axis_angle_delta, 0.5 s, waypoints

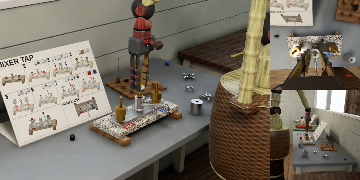R 382 279 171, 0 -1 -100, 18 -98 1, 35. Base. Camera -809 1242 810, 72 -57 -40, -60 -80 4

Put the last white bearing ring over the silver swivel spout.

position: -0.1 0.0 -0.7; rotation: 0.66 0.45 -0.60 0.4; gripper: 0.0
base: 0.0 0.0 0.0
